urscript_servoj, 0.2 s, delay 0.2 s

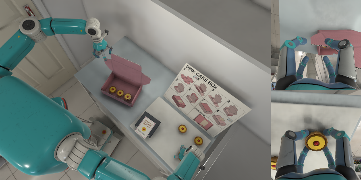R joints 10 93 -45 76 103 -57 -142, 284 -696 877, -1 -1 -100, -58 82 0, 51, tips 0 -31 123, 33 0 123, 0 33 123, -33 0 123. L joints 97 25 -80 64 -76 83 18, 531 24 1090, 0 -11 -99, 77 -63 7, 61, tips 0 37 123, 37 0 123, 0 -37 123, -37 0 123. Torso joints 523. Base. Camera 115 -464 1886, 36 22 -91, 53 -85 0
servoj([0.1712, 1.6312, -0.7837, 1.3227, 1.8000, -0.9942, -2.4767]) # right
rq_move(152) # right
set_thumb([0.000, -0.031, 0.123]) # right
set_index([0.033, 0.000, 0.123]) # right
set_middle([0.000, 0.033, 0.123]) # right
set_ring([-0.033, 0.000, 0.123]) # right
servoj([1.6983, 0.4374, -1.4010, 1.1170, -1.3286, 1.4415, 0.3145]) # left
rq_move(131) # left
set_thumb([0.000, 0.037, 0.123]) # left
set_index([0.037, 0.000, 0.123]) # left
set_middle([0.000, -0.037, 0.123]) # left
set_ring([-0.037, 0.000, 0.123]) # left
set_torso([0.523])
set_base([0.000, 0.000, 0.0000])

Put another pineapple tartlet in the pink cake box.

servoj([0.1691, 1.6329, -0.7833, 1.3260, 1.7993, -0.9914, -2.4748]) # right
rq_move(193) # right
set_thumb([0.000, -0.023, 0.120]) # right
set_index([0.020, 0.000, 0.119]) # right
set_middle([0.000, 0.019, 0.120]) # right
set_ring([-0.019, 0.000, 0.119]) # right
set_index([0.038, 0.000, 0.123]) # left
set_base([0.000, 0.000, -0.0001])
